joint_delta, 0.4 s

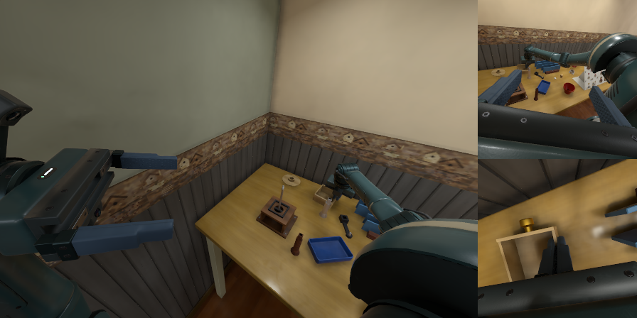R joints 24 52 -3 49 -145 70 43, 423 -695 35, 12 -31 -94, -94 -34 -1, 3. L joints 40 -8 -6 133 87 -105 172, 290 -14 468, -14 -97 -22, -99 15 -2, 110. Torso joints 465. Base. Camera 111 -37 614, 77 -34 -54, -41 -91 0

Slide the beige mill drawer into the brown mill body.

R474540516589531565508498 B500500500
